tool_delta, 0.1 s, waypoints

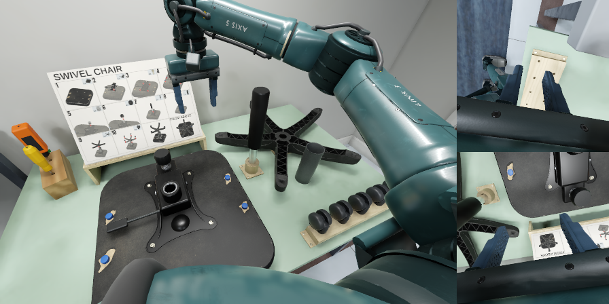R -80 253 444, 0 100 0, -91 0 -41, 75. L -501 429 -107, 0 100 0, -38 0 92, 30. Base. Head -22 44. Camera 589, 0 69 72, 100 0 0

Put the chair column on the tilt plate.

R508412464500500434500 L500500500500500501500 B500500500 E501500
